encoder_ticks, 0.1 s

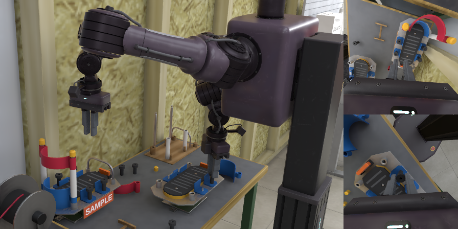R joints 79 5 -118 124 -72 -26 153, 203 -6 105, 0 0 -100, -82 58 0, 22. L joints 119 56 -121 109 -79 12 -121, 468 295 278, 0 0 -100, 99 17 0, 13. Torso joints 783. Base. Camera -336 1147 760, 49 -80 -34, -84 -54 5
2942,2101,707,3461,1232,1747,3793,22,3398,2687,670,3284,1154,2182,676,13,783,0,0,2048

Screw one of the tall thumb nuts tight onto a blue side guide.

2938,2103,710,3461,1229,1746,3816,0,3398,2687,670,3285,1154,2181,676,13,783,0,0,2048
